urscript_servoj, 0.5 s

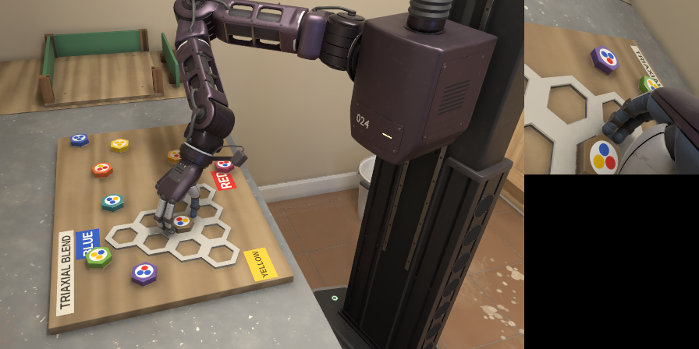R joints 97 54 -124 127 35 -53 83, 449 -144 38, 0 0 -100, 97 25 0, 45, tips 13 10 105, 20 68 105, 6 68 105, -8 35 47, -18 35 43. Torso joints 612. Base. Camera 722 500 632, -47 -67 -57, -83 55 5
servoj([1.7016, 0.9359, -2.1696, 2.2201, 0.6053, -0.9304, 1.4447])
rq_move(112)
set_thumb([0.013, 0.010, 0.105])
set_index([0.020, 0.068, 0.105])
set_middle([0.006, 0.068, 0.105])
set_ring([-0.008, 0.035, 0.047])
set_little([-0.018, 0.035, 0.043])
set_torso([0.612])
set_base([0.000, 0.000, 0.0000])

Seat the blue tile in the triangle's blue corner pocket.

servoj([1.8279, 1.1337, -2.1600, 2.1903, 0.8061, -0.8807, 1.2087])
rq_move(85)
set_thumb([0.013, 0.006, 0.105])
set_index([0.020, 0.073, 0.105])
set_middle([0.006, 0.073, 0.105])
set_ring([-0.008, 0.034, 0.052])
set_little([-0.017, 0.033, 0.049])
set_torso([0.608])
